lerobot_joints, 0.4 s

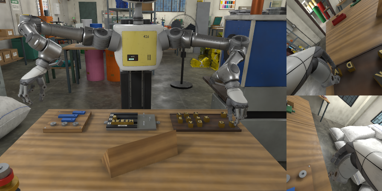R joints 57 99 -61 111 -118 75 -92, 525 -519 133, 0 0 -100, 61 -79 0, 29, tips 15 28 134, 25 73 135, 7 73 135, -11 44 72. L joints 55 75 -75 112 39 -51 73, 665 355 35, 2 0 -100, -100 -3 -2, 14, tips 15 -29 134, 17 -72 135, 7 -47 80, -11 -43 71. Torso joints 656. Base. Camera 1478 -184 478, -93 14 -34, 15 99 0
{"right_j1.pos": 56.8, "right_j2.pos": 98.7, "right_j3.pos": -61.4, "right_j4.pos": 110.7, "right_j5.pos": -118.1, "right_j6.pos": 74.9, "right_j7.pos": -92.3, "right_grip.pos": 28, "right_thumb_x.pos": 14.9, "right_thumb_y.pos": 28.0, "right_thumb_z.pos": 133.9, "right_index_x.pos": 25.3, "right_index_y.pos": 73.4, "right_index_z.pos": 135.5, "right_middle_x.pos": 6.6, "right_middle_y.pos": 72.9, "right_middle_z.pos": 134.9, "right_ring_x.pos": -11.0, "right_ring_y.pos": 43.5, "right_ring_z.pos": 71.5, "left_j1.pos": 54.9, "left_j2.pos": 74.6, "left_j3.pos": -75.1, "left_j4.pos": 112.0, "left_j5.pos": 38.7, "left_j6.pos": -51.0, "left_j7.pos": 73.0, "left_grip.pos": 13, "left_thumb_x.pos": 15.1, "left_thumb_y.pos": -29.2, "left_thumb_z.pos": 133.9, "left_index_x.pos": 16.5, "left_index_y.pos": -71.9, "left_index_z.pos": 135.3, "left_middle_x.pos": 7.0, "left_middle_y.pos": -46.6, "left_middle_z.pos": 79.8, "left_ring_x.pos": -10.9, "left_ring_y.pos": -43.5, "left_ring_z.pos": 70.8, "t1.pos": 655.9, "forward.pos": 0.0, "left.pos": 0.0, "turn_left.pos": 0.0}

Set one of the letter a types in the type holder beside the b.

{"right_j1.pos": 56.8, "right_j2.pos": 98.7, "right_j3.pos": -61.4, "right_j4.pos": 110.7, "right_j5.pos": -118.1, "right_j6.pos": 74.9, "right_j7.pos": -92.3, "right_grip.pos": 28, "right_thumb_x.pos": 14.3, "right_thumb_y.pos": 27.6, "right_thumb_z.pos": 133.9, "right_index_x.pos": 25.5, "right_index_y.pos": 73.0, "right_index_z.pos": 135.5, "right_middle_x.pos": 6.9, "right_middle_y.pos": 72.7, "right_middle_z.pos": 135.2, "right_ring_x.pos": -11.0, "right_ring_y.pos": 43.8, "right_ring_z.pos": 71.5, "left_j1.pos": 54.5, "left_j2.pos": 74.3, "left_j3.pos": -75.0, "left_j4.pos": 111.7, "left_j5.pos": 38.0, "left_j6.pos": -50.7, "left_j7.pos": 73.2, "left_grip.pos": 11, "left_thumb_x.pos": 15.6, "left_thumb_y.pos": -31.7, "left_thumb_z.pos": 133.9, "left_index_x.pos": 16.4, "left_index_y.pos": -69.8, "left_index_z.pos": 135.3, "left_middle_x.pos": 6.9, "left_middle_y.pos": -46.6, "left_middle_z.pos": 79.9, "left_ring_x.pos": -10.9, "left_ring_y.pos": -43.1, "left_ring_z.pos": 70.6, "t1.pos": 656.0, "forward.pos": 0.0, "left.pos": 0.0, "turn_left.pos": 0.0}
